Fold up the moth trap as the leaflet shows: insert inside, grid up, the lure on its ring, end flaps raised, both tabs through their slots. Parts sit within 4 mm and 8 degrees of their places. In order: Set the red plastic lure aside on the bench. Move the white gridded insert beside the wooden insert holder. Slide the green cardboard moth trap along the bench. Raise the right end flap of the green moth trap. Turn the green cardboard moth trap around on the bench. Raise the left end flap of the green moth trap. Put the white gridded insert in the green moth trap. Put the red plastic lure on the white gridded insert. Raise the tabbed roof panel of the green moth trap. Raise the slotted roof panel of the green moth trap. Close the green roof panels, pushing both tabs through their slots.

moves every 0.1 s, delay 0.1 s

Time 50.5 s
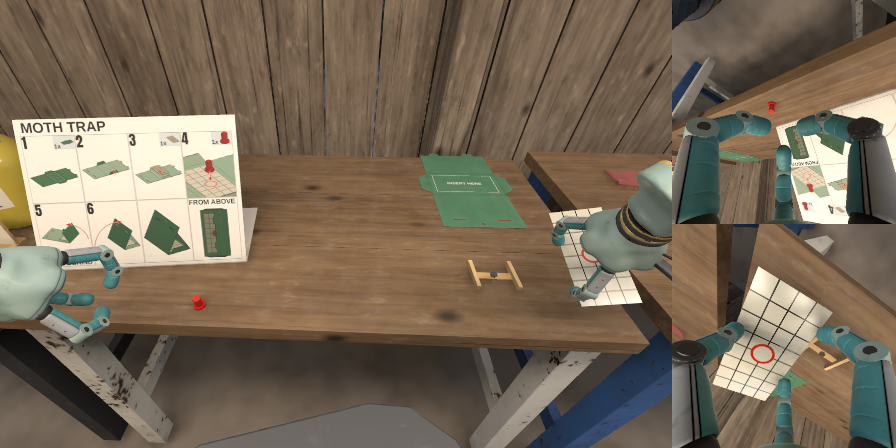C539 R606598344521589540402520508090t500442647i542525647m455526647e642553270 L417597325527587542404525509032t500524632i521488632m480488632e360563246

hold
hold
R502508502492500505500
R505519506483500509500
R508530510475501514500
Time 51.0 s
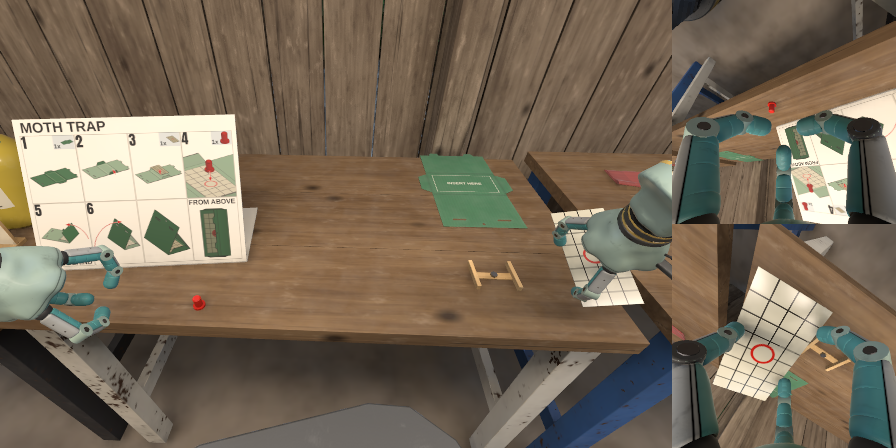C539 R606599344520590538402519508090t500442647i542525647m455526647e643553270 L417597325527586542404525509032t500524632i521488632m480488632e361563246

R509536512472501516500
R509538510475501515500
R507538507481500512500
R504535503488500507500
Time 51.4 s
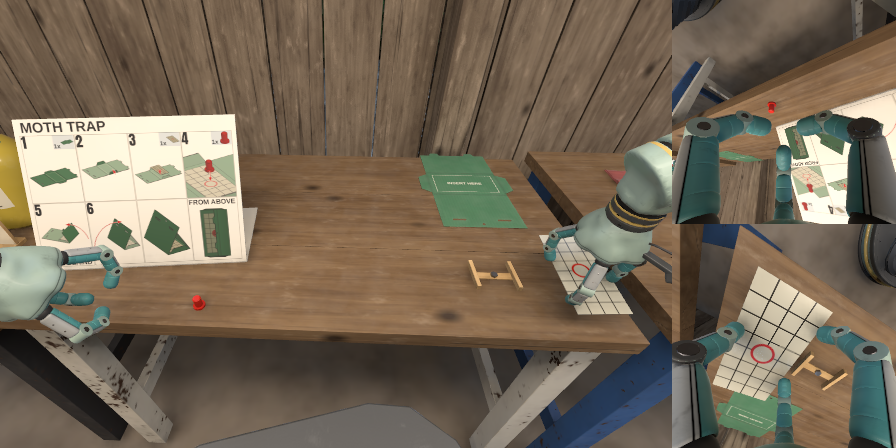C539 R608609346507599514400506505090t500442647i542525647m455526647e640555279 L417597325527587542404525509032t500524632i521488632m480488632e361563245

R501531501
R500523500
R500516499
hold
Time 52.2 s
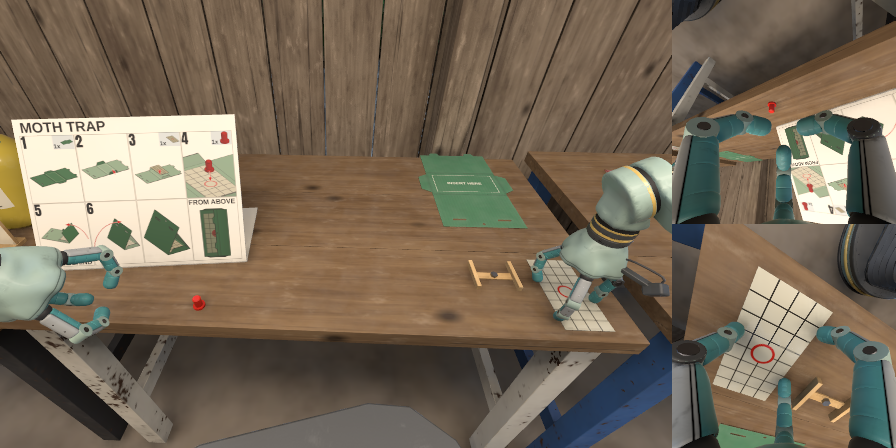C539 R609624347499600499400499505090t500442647i542525647m455526647e638557283 L417597325527587542404525509032t500524632i521488632m480488632e360563245

Rt500496500i504502500m496502500
Rt500490500i513507500m490506500
Rt500485500i519511500m483510500
Rt500486500i518510500m484509500
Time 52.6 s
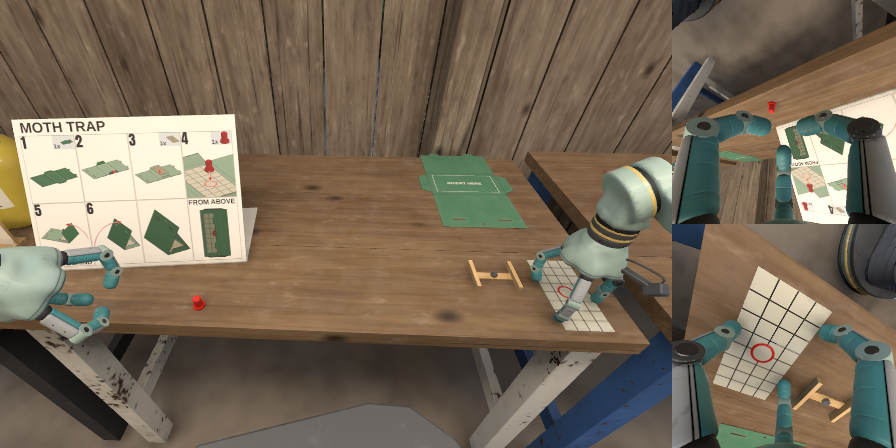C539 R609624347499600500400499505099t500438647i547528647m451528647e638557283 L417597325527587542404525509032t500524632i521488632m480488632e360563245

R499499499t500493499
hold
hold
hold
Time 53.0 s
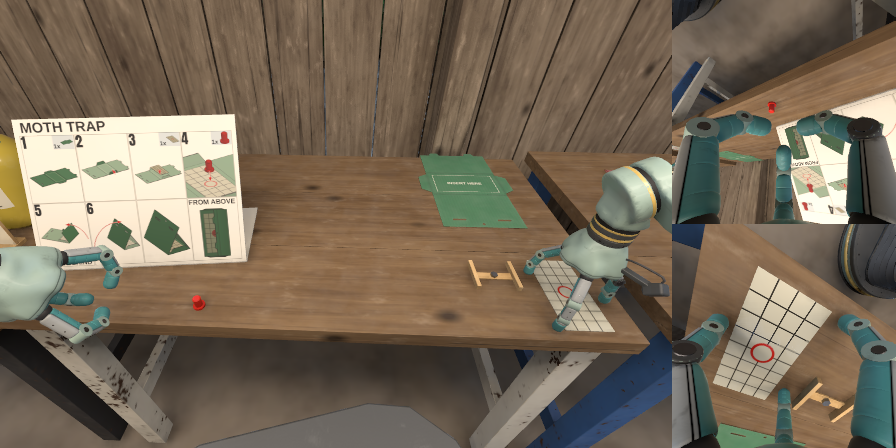C539 R609624347499600500400499505133t500425646i564537647m436537647e638557283 L417597325527587542404525509032t500524632i521488632m480488632e360563245

hold
Rt500500501
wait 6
R499498499
hold
hold
R499498499 Lt500497502i499500502m500500502
Lt500485507i499499511m500500510
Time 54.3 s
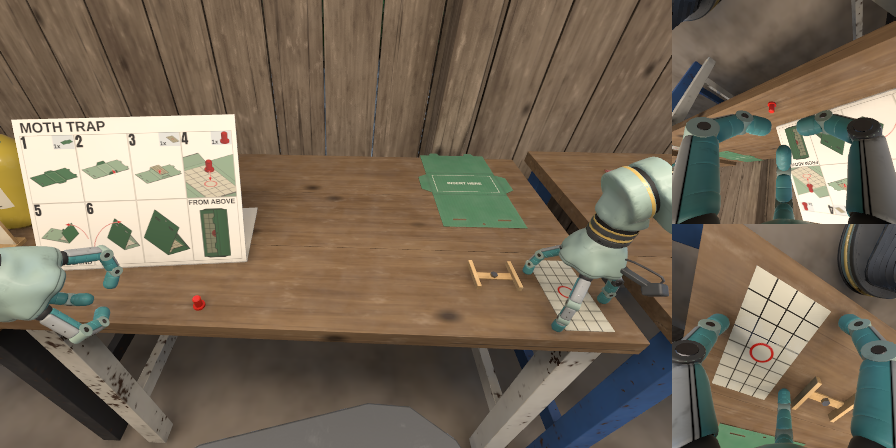C539 R609624347499600500400499505133t500425647i564537647m436537647e638557283 L417597325527587542404525509032t500524632i521488632m480488632e360563245

Lt500467507i494500519m504503518
Lt500453500i492500519m506504519
Lt500458491
Lt500474490
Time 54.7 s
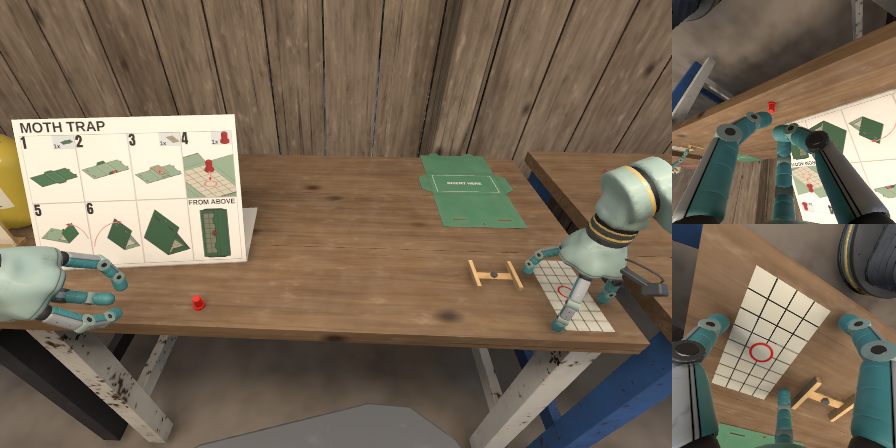C539 R609624347499600500400499505133t500425647i564537647m436537647e638557283 L417597325527587542404525509024t500486641i518486653m480489653e360563245

Lt500490494m504503501
Lt500499500i497502499m503502499
Lt500504503i491507490m509506490
Lt500518510i497505477m505503476
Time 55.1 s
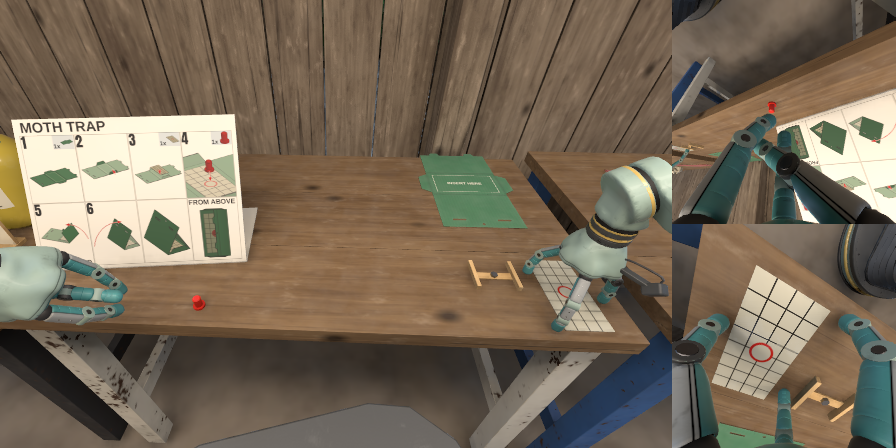C539 R609624347499600500400499505133t500425647i564537647m436537647e638557283 L417597325527587542404525509028t500469633i513488654m485492655e360563245

Lt500527514i504502461m498498461
Lt500524511i511497463m491494463
Lt500518508i507495474
Li502496490m498496490
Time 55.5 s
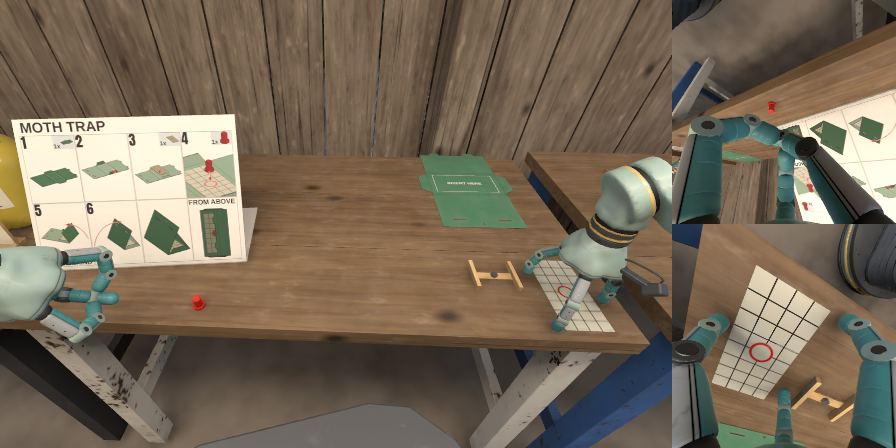C539 R609624347499600500400499505133t500425647i564537647m436537647e638557283 L417597325527587542404525509011t500491644i514493615m486493615e360563245

Lt500506501i502498497m498498497
hold
R500492499 L504502494500501496500
R500481499 L512507486499503489500t500501501i500500499m500500499
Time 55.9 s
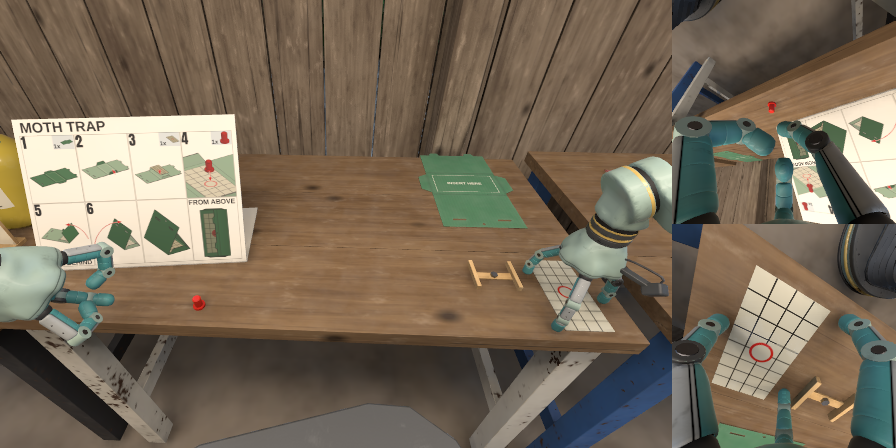C539 R609624347499600500400499505133t500425647i564537647m436537647e638557283 L417597325527586542404525509010t500500646i517491609m484491609e360563245

R498471505501500501500 L522515475498506480500
R496466515503500502500 L532522464498508471500
R492470531507500503500e492495520 L533523462498508469500
R488480549510500505500e486498528 L529519467498507473500
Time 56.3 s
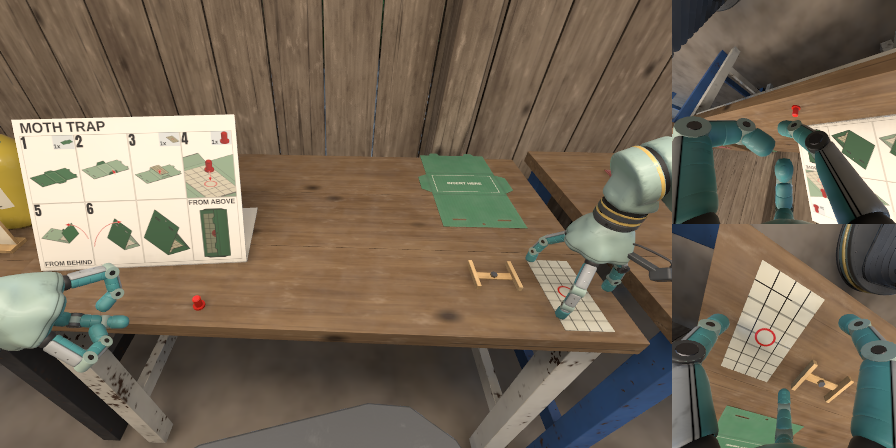C539 R609617349498600501400498505133t500425647i564537647m436537647e638556283 L424602319544581539410542514010t500500647i517491609m483491608e359566238

R485489563513500506500e481500536 L520512478499505481500
R484495570514500506500 L511507488
R484496573515500506500 L504502495500501495500
R484496573515500507500
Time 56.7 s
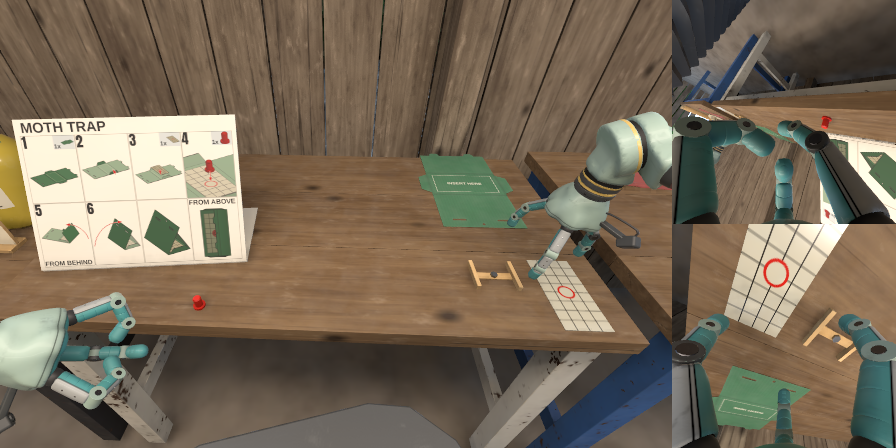C539 R604612371491599515401490504133t500425647i564537647m436537647e633556293 L433607310565568534425563518010t500500647i517491609m483491608e359570229

R484496572515500507500
R484496573515500507500
R483497571515500506500
R484497569515500506500
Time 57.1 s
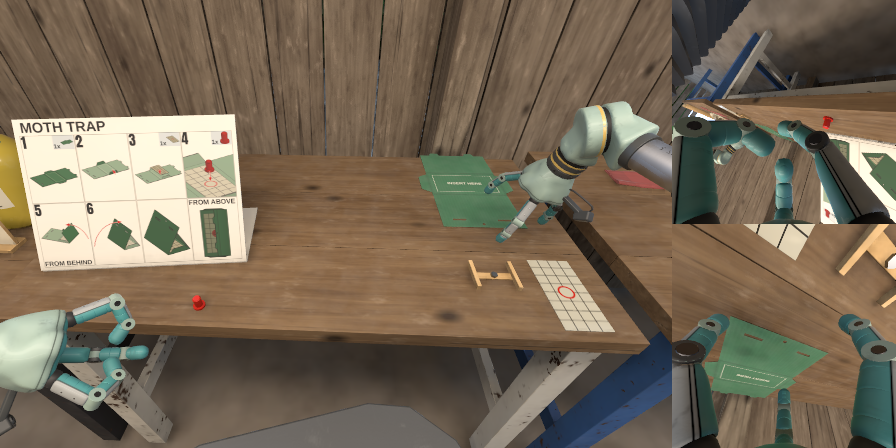C539 R598611395483594530402482502133t500425647i564537647m436537647e623559306 L433607310566567534426564518010t500500647i517491609m483491608e359570229

R486497560513501505500
R490498546511501504500
R493499530508501503500
hold
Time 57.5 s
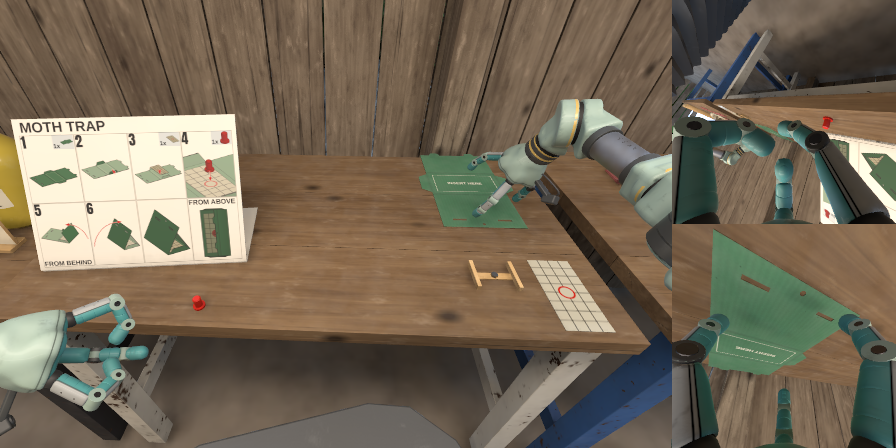C540 R594610414478588542403476499133t500425647i564537647m436537647e610561318 L433607309566567534426564518010t500500647i517491609m483491608e359570228

hold
R500498501501500500500
hold
hold
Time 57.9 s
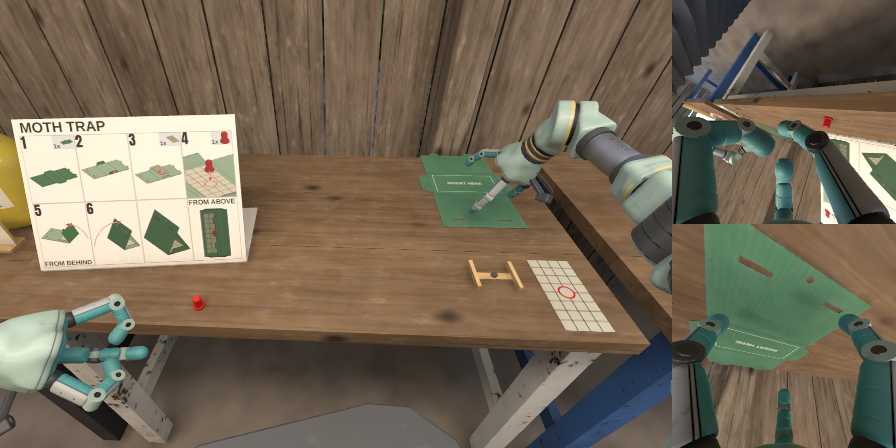C539 R593610417477587545403475499133t500425647i564537647m436537647e607562320 L433607309566567534426564518010t500500647i517491609m483491608e359570228

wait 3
L501499499
hold
L501499499
hold
hold
Rt500505502i498499501m502499501
Rt500525508i488494505m510494505
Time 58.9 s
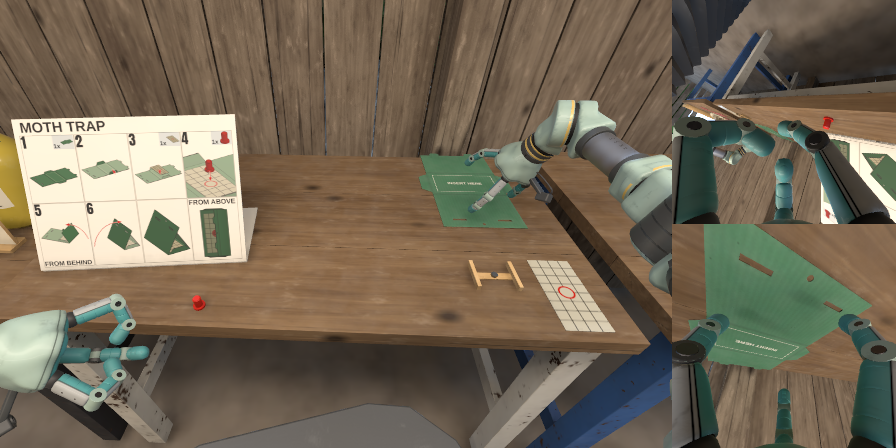C539 R593610418477586545403475499133t500425647i564537647m436537647e607562320 L433607310566567534426564518010t500500647i517491609m483491608e359570228

Rt500554507i472487509m531481510
Rt500577496i455478508m543474508
Rt500585475i461481504m541476503
Rt500556477i475488501m523486500
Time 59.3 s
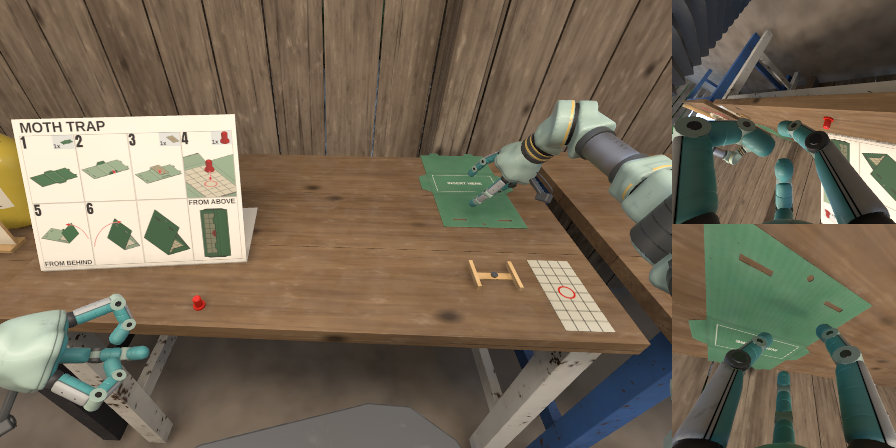C539 R593610418477587545403475499045t500490653i535524657m466519657e607562320 L433607310566567534426564518010t500500647i517491609m483491608e359570228

Rt500527484i491496499m508495500
Rt500504496i497499499m501499500
Rt500494504i495495492m507496492
Rt500483510i494493477m508496475
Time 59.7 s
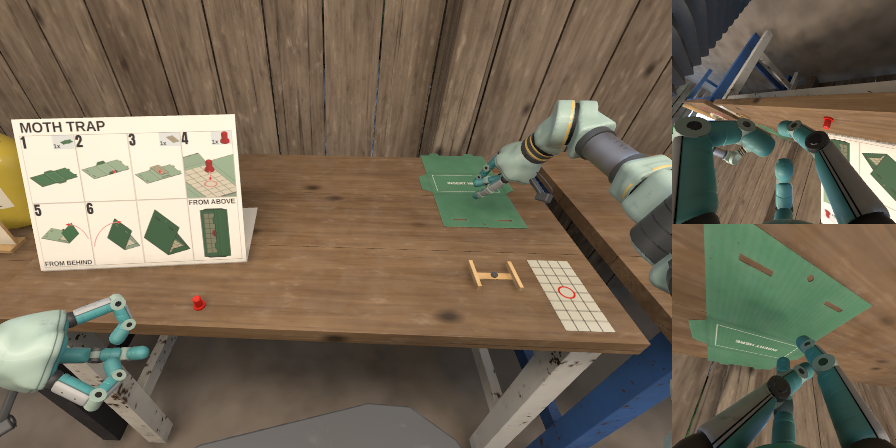C539 R593610418477587545403475499035t500530633i518515656m480511657e607562320 L433607310566567534426564518010t500500647i517491609m483491608e359570228

Rt500474513i498494459m505498459
Rt500476510i503499463m495504460
Rt500484507i504502476m495505476
Ri503503487m498504486
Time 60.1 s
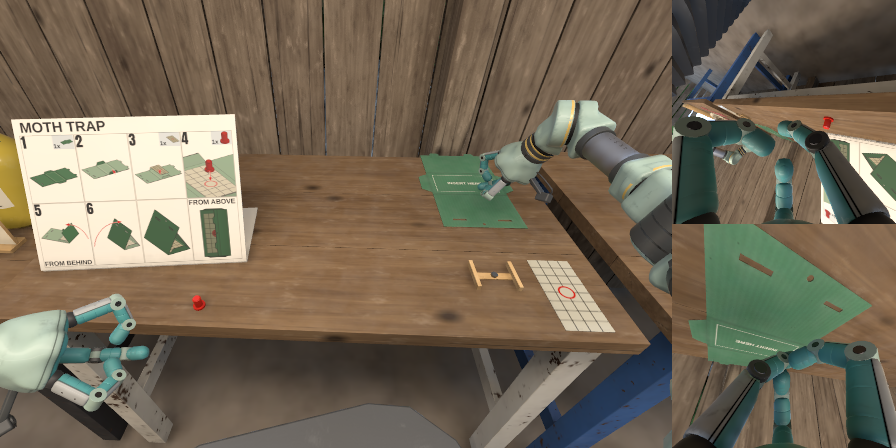C539 R593610418477586545403475499008t500506645i513507617m487507616e607562320 L433607310566567534426564518010t500500647i517491609m483491608e359570228

Rt500496501m497502497
Ri502501496m498501498
R500505498m499501499
R501515499t500499500
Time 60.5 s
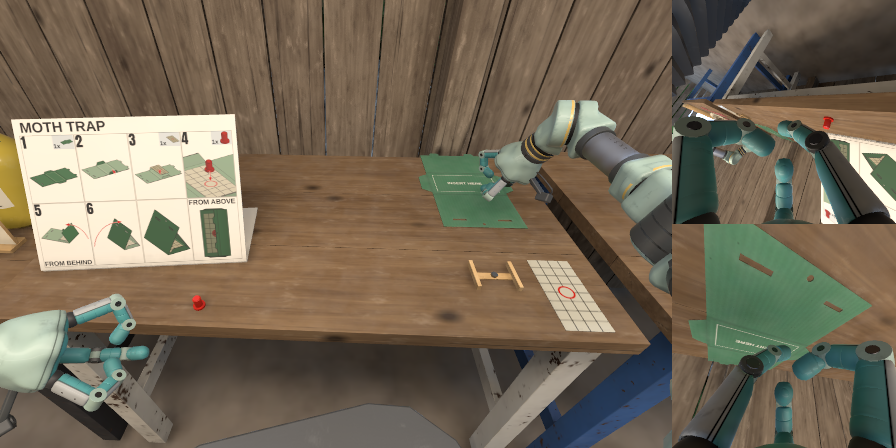C539 R593610418477586545403475499010t500500647i516509609m483509609e607562320 L433607310566567534426564518010t500500647i517491609m483491608e359570228

R501525499
R501531499
R501530499
R500523499
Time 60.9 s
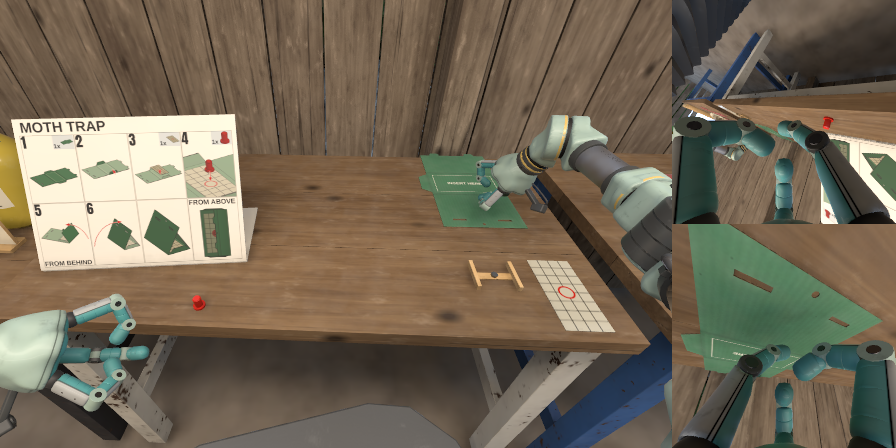C539 R594618418477587544403475499010t500500647i517509608m483510608e606565321 L433607310566567534426564518010t500500647i517491609m483491608e359570228

R500516499
R500512498
R500508498
hold
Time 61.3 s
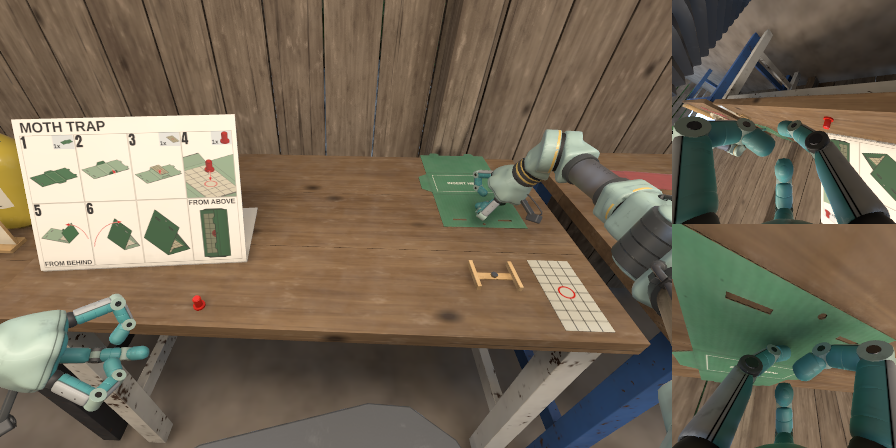C539 R594624418477586545403475499010t500501646i517509608m483510608e605569321 L433607310566567534426564518010t500500647i517491609m483491608e359570228

R499504498
Rt500497502
hold
Rt500496503
R493503497t500495503
R484503496t500495504
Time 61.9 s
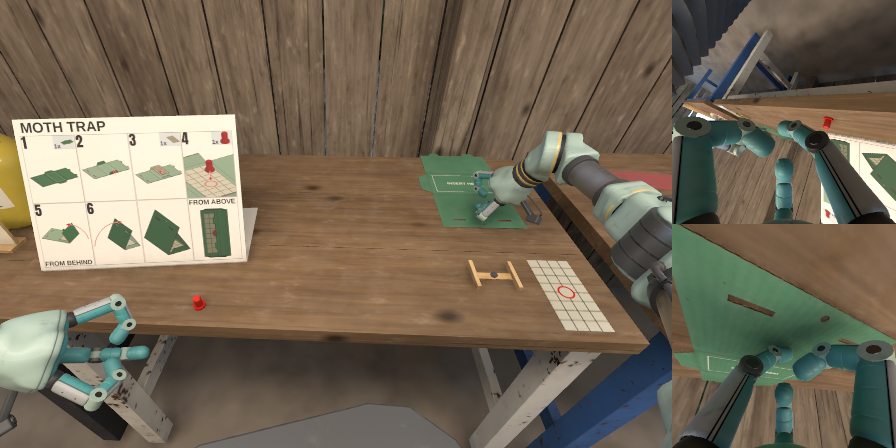C539 R594624418477586545403475499011t500503645i517509608m483510608e605569321 L433607310566567534426564518010t500500647i517491609m483491608e359570229

R474504495t500494504
R468504494
R464505494t500494503
R462505494
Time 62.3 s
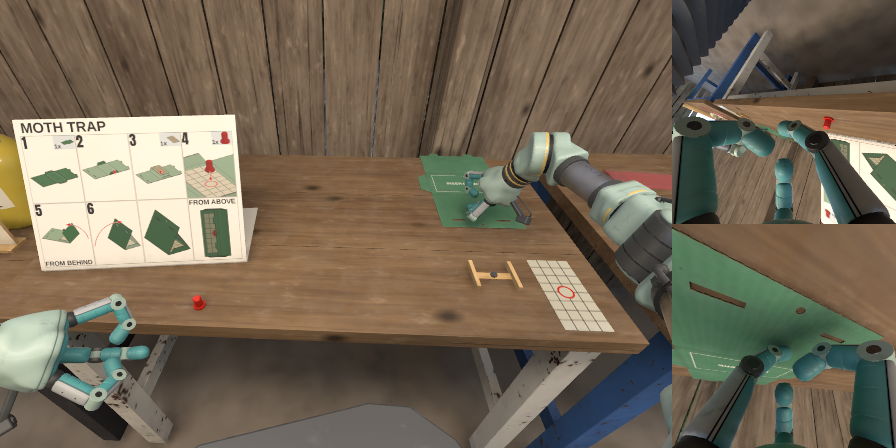C539 R587624417477586546403475499010t500501646i517509608m483510608e606570320 L433607310566567534426564518010t500500647i517491609m483491608e359570229

R461505494t500494503
R461505493
R460505493
R461505493
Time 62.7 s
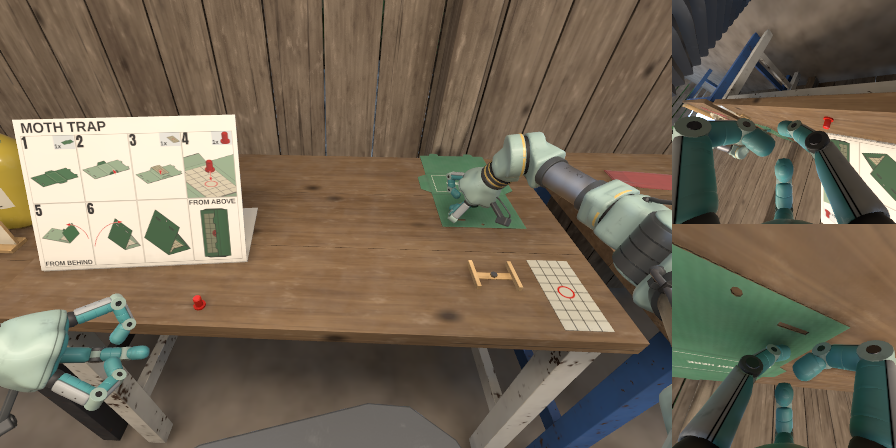C539 R575624416477586546403475499010t500500647i517509608m483510608e606570321 L433607310566567534426564518010t500500647i517491609m483491608e359570229

R460506493
R460506493
R461505494t500495503
R462504494
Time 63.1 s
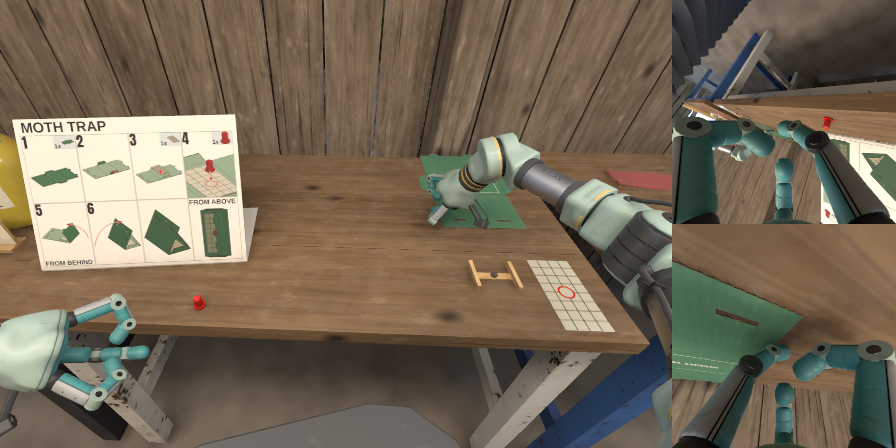C539 R563624414477586545403475499010t500500647i517509608m483510608e603571322 L433607310566567534426564518010t500500647i517491609m483491608e359570229

R462504493
R462504493
R462504493
R461504493
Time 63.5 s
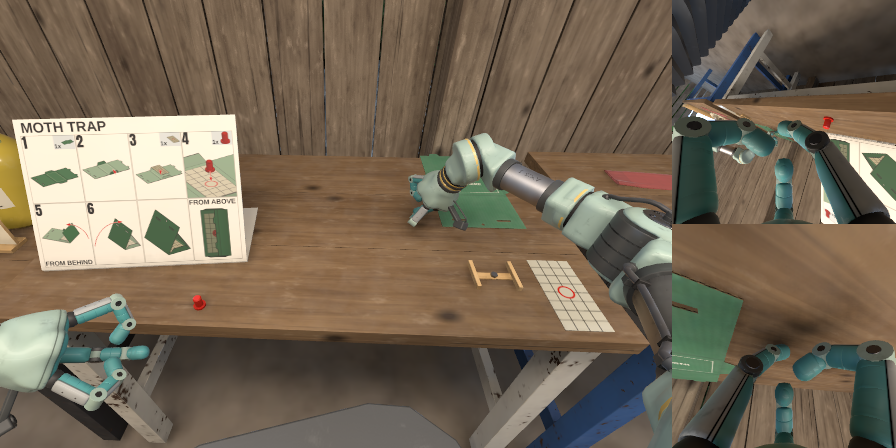C539 R551624413477586545403475499010t500499647i517509608m483510608e600571324 L433607310566567534426564518010t500500647i517491609m483491608e359570229

R462505493t500496502
R463505491
R466505485e488500506
R469504475e496501502
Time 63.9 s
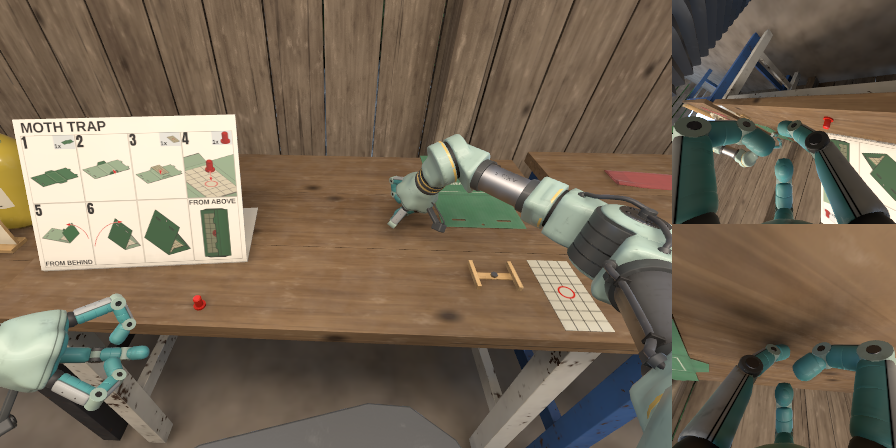C539 R540624411477586545403475499010t500500647i517509608m483510608e595572326 L433607310566567534426564518010t500500647i517491609m483491608e359570229

R474504468t500496502e503501498
R478504464
R481504464t500496501
R482504464
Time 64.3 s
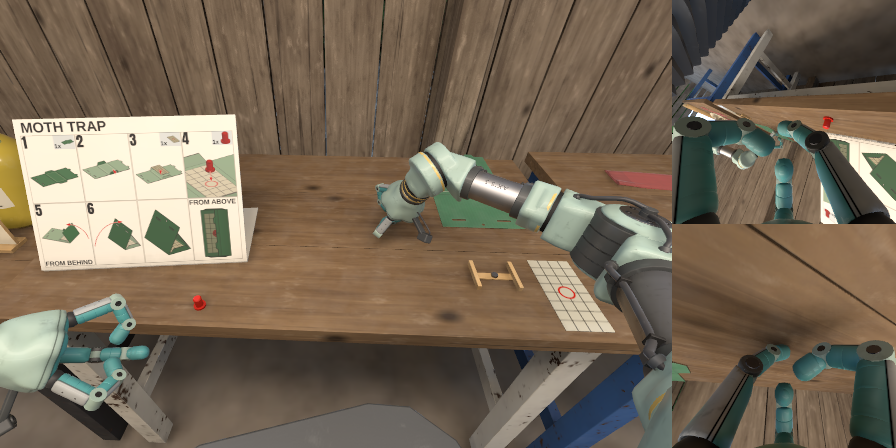C539 R531624402477586546403475499010t500500647i517509608m483510608e595572326 L433607310566567534426564518010t500500647i517491609m483491608e359570229

R483504465
R483503465
R483503465
R482503465
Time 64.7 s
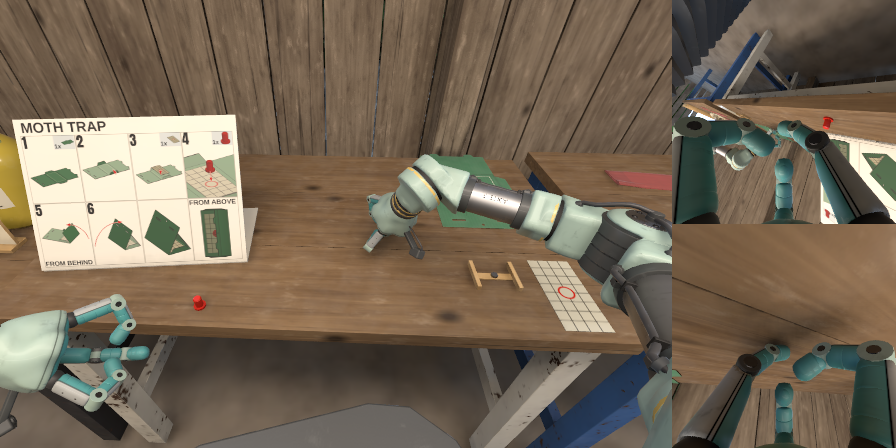C539 R525624391477586545403475499010t500500646i517509608m483510608e597573325 L433607310566567534426564518010t500500647i517491609m483491608e359570229

R482503465t500497503
R482503465
R483503463
R485504461
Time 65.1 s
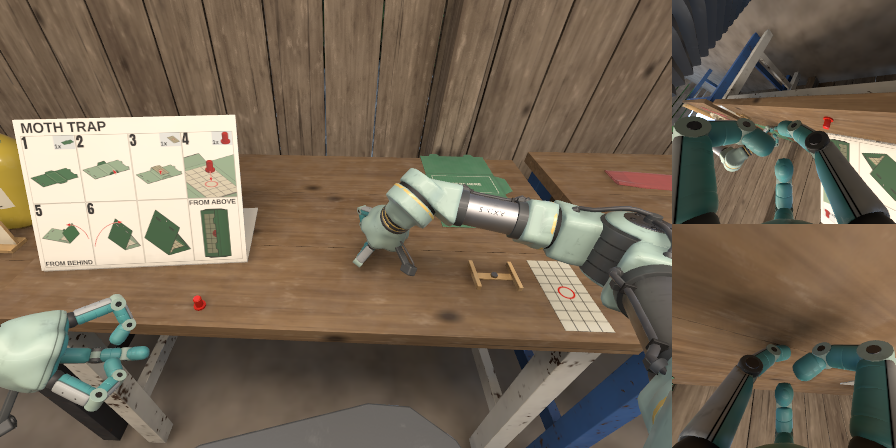C539 R520624382477586546403475499010t500500646i517509608m483510608e597573325 L433607310566567534426564518010t500500647i517491609m483491608e359570229

R488504460
R493504460e502501499
R497503460t500495503
R499503460t500494503
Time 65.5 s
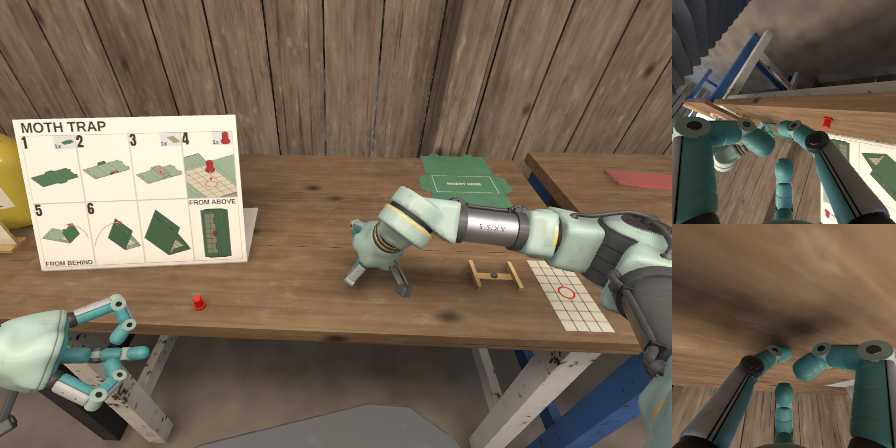C539 R516624370477586546403475498011t500501646i517509608m483510608e598574324 L433607310566567534426564518010t500500647i517491609m483491608e359570229

R499503463
R500503468
R501503476t500493503
hold
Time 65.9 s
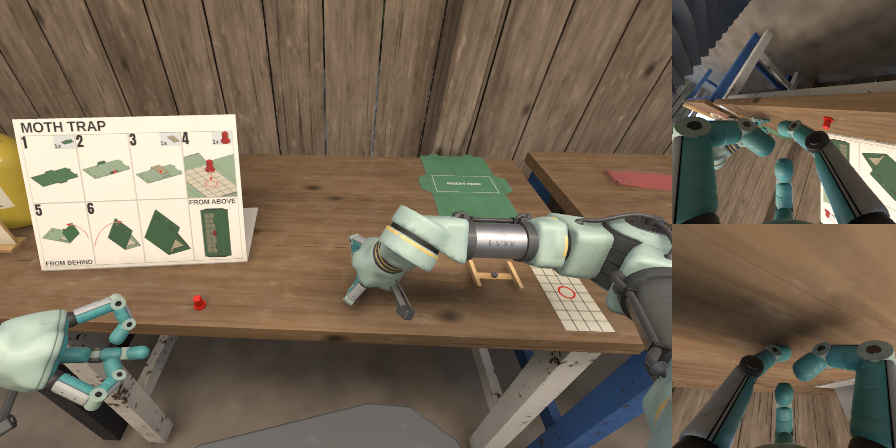C539 R515624358477586545403474498010t500501646i517509608m483510608e599574324 L433607310566567534426564518010t500500647i517491609m483491608e359570229

hold
hold
hold
R502491496
R503480497
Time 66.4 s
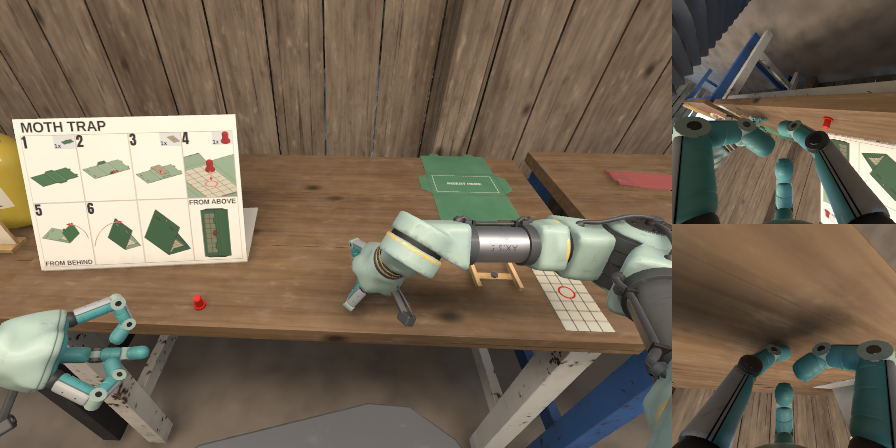C539 R515624356477586545403474498010t500500646i517509608m483510608e599574324 L433607310566567534426564518010t500500647i517491609m483491608e359570229

R511470505t500494503
R521468516t500502499e515478495
R537476528t500505498e527482486
R549487538e534488479
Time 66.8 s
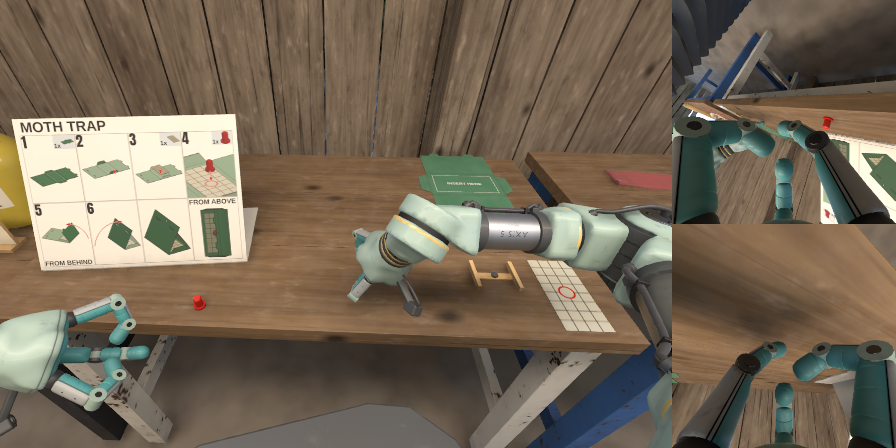C539 R518617357477587545403475499013t500495649i517509608m483510608e601569323 L433607310566567534426564518010t500500647i517491609m483491608e359570229

R558494544
R562498547t500501499
R562498547
R562498548
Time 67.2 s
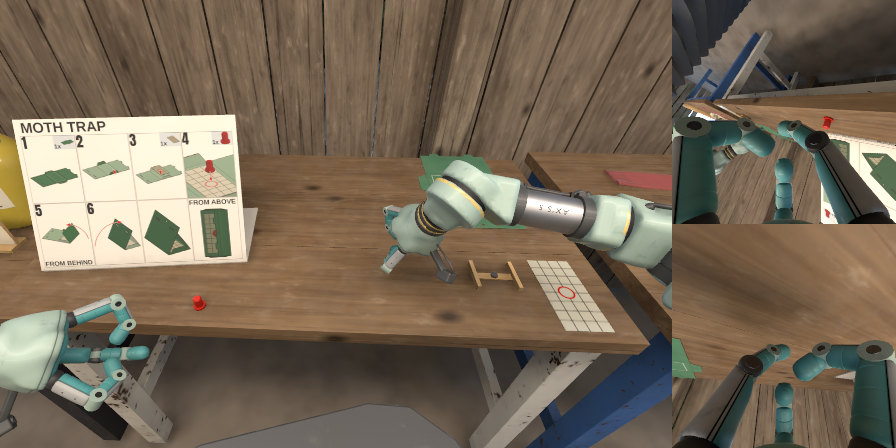C539 R534614371477587544403475499010t500500647i517509608m483510608e612566316 L433607310566567534426564518010t500500647i517491609m483491608e359570229

R562498547
R562498548
R562498547
R562498547
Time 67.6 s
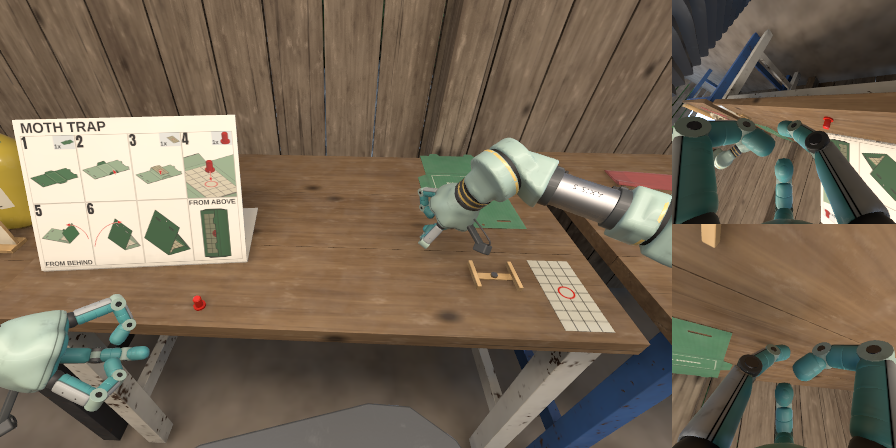C539 R554614387477587544403475499010t500500647i517509608m483510608e618566311 L433607310566567534426564518010t500500647i517491609m483491608e359570229

R562499547
R561498547
R559498546
R556498543
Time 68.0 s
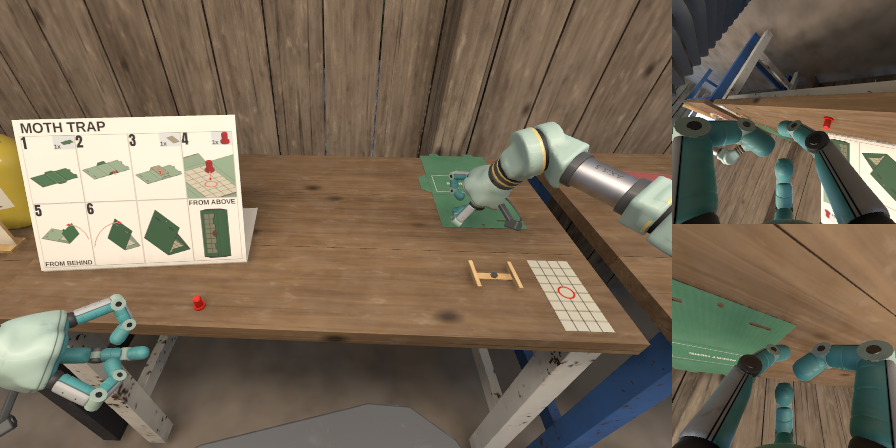C539 R574614403477587544403475499010t500500647i517509608m483510608e617565312 L433607310566567534426564518010t500500647i517491609m483491608e359570229

R546499534
R533498525
R519498513
R509498506
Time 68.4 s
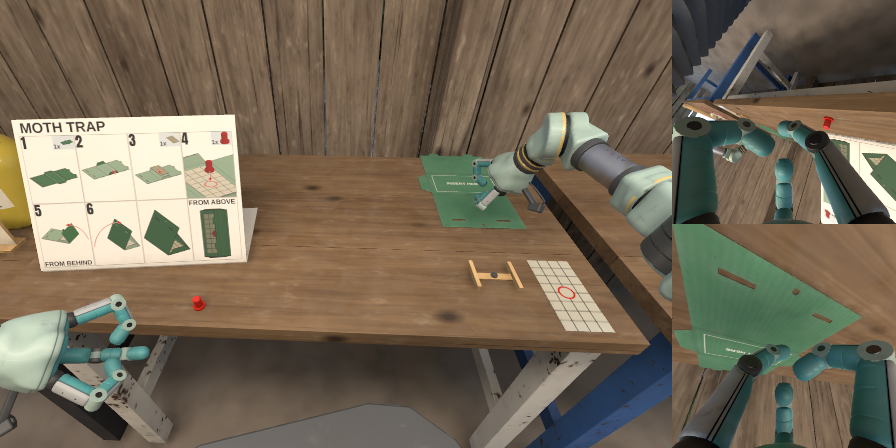C539 R591614415476587544403474499010t500500647i517509608m483510608e609564318 L433607310566567534426564518010t500500647i517491609m483491608e359570228

hold
hold
hold
hold
R499507499
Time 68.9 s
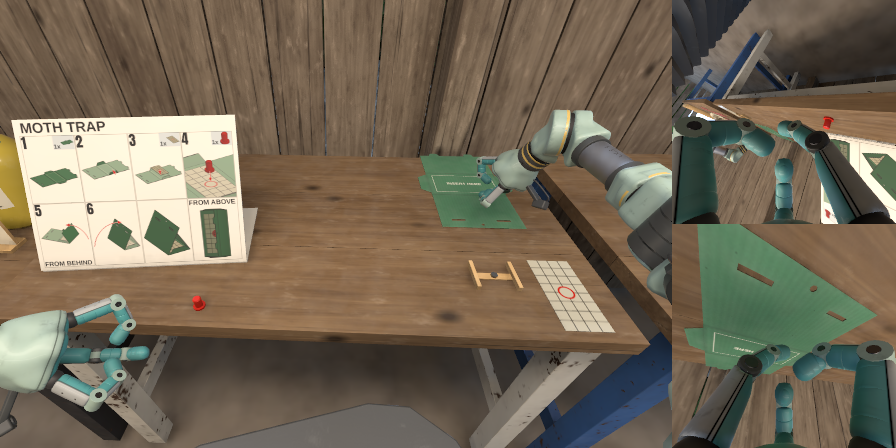C539 R593614417477586545403475499010t500500647i517509608m483510608e607564320 L433607310566567534426564518010t500500647i517491609m483491608e359570228

R500516499
R500522499
R500523499
R500519499
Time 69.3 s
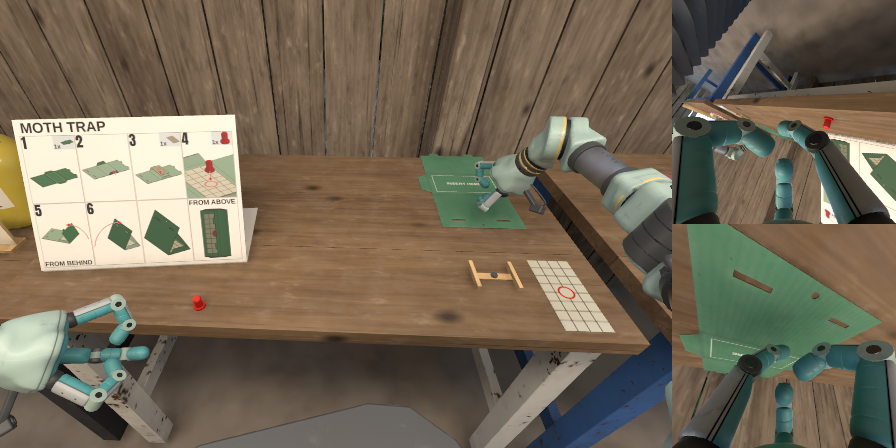C539 R593618417477586545403475499010t500500647i517509608m483510608e606566320 L433607310566567534426564518010t500500647i517491609m483491608e359570228

R500514498
R500510498
R500508498
hold
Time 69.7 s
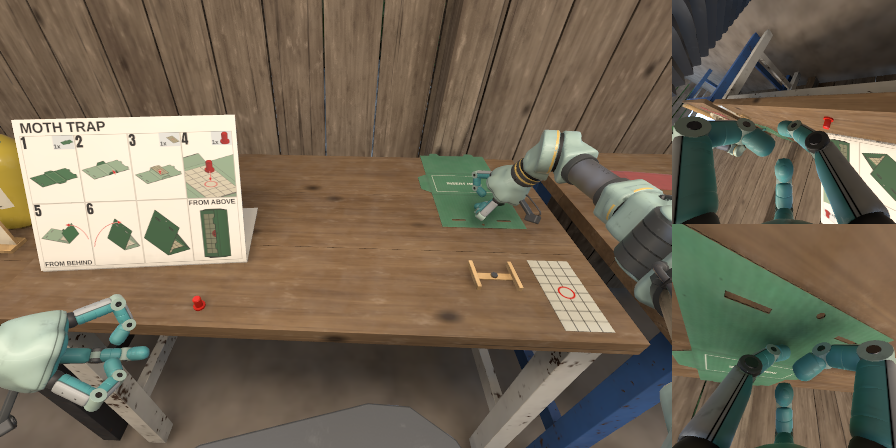C539 R593624417477586545403475499010t500501646i517509608m483510608e605569320 L433607310566567534426564518010t500500647i517491609m483491608e359570228

hold
Rt500497502
Rt500496503
hold
Rt500495504
Rt500494504
hold
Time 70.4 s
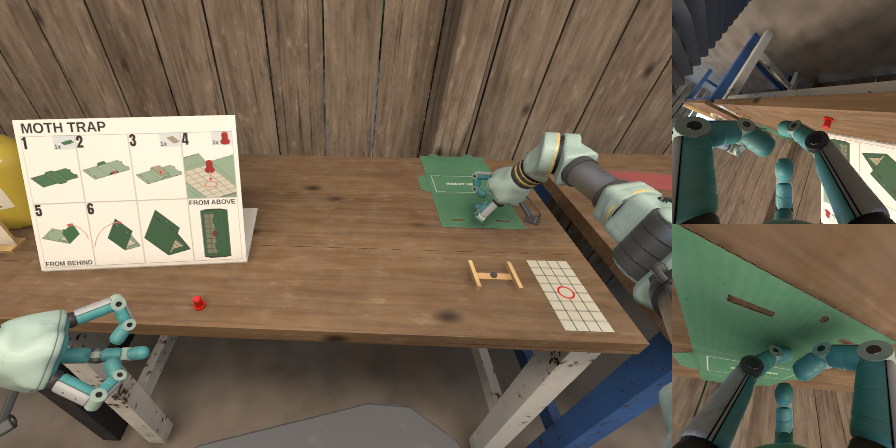C539 R593624418477586545403475499012t500503645i517509608m483510608e605569321 L433607310566567534426564518010t500500647i517491609m483491608e359570229

Rt500493504
R497505499t500492504
R489505498
R480505497t500491505
R471505495
R467506494
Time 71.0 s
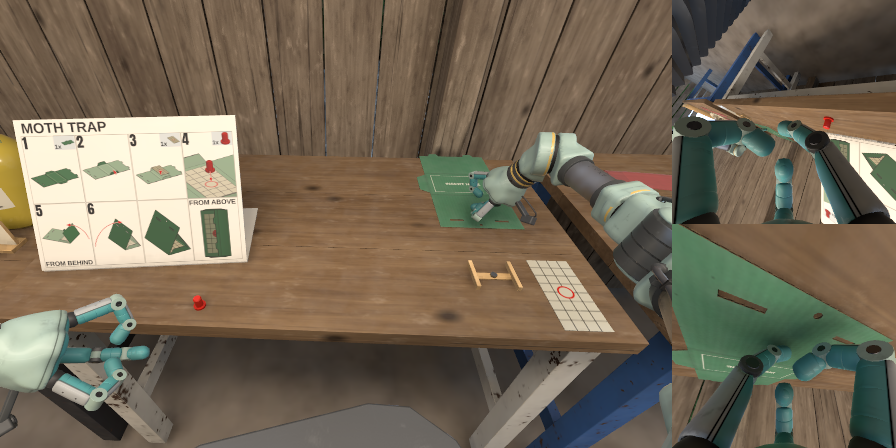C539 R590624418477586546403475499010t500501646i517509608m483510608e606569321 L433607310566567534426564518010t500500647i517491609m483491608e359570229

R464507494t500493504
R462507494
R461507494e493501505
R461507493t500494503
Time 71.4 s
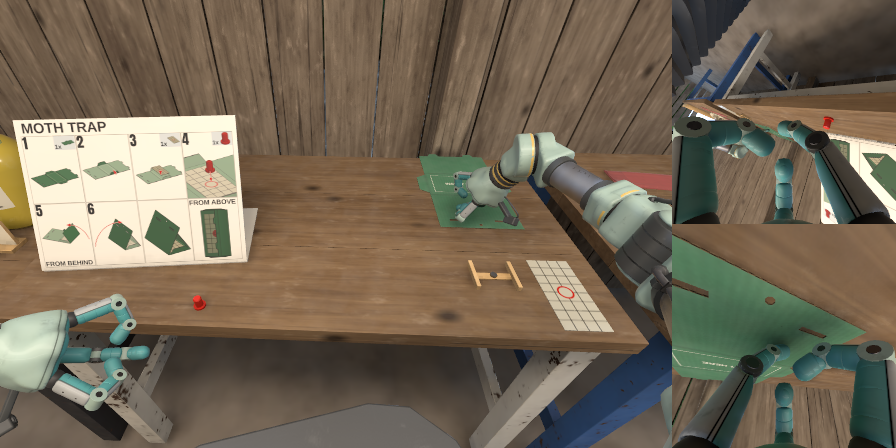C539 R581624417477586546403475499010t500500647i517509608m483510608e606570320 L433607310566567534426564518010t500500647i517491609m483491608e359570229

R462508493
R462508493
R462508493
R461508494t500495502
